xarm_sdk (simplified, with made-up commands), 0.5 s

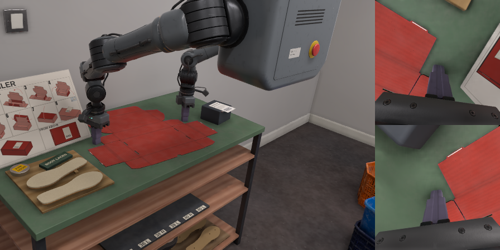R 547 -228 12, 0 0 -100, -92 40 0, 0. L 576 220 12, 0 0 -100, 96 28 0, 0. Base. Camera -555 872 707, 63 -65 -42, -68 -73 9
right.set_servo_cartesian([546.5, -228.0, 11.8, 179.8, -0.2, -113.7])
right.set_gripper_position(0)
left.set_servo_cartesian([576.0, 220.0, 11.8, -179.8, 0.2, 106.3])
left.set_gripper_position(0)
base.move(0.0, 0.0, 0.0)

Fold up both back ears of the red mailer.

right.set_servo_cartesian([548.3, -218.0, 10.9, 180.0, -0.1, -113.7])
left.set_servo_cartesian([575.8, 210.4, 11.9, -179.9, 0.2, 106.3])
base.move(0.2, -0.1, 0.0)
